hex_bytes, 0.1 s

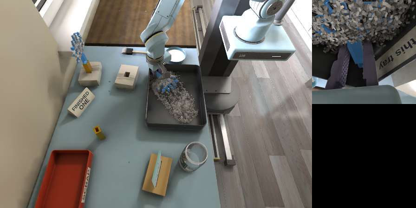R 5 594 507, 3 100 -4, -74 0 -67, 23. Base. Camera 614, 1 86 51, 100 -1 0

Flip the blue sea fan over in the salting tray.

7FD7FA805800800800AE5800800800
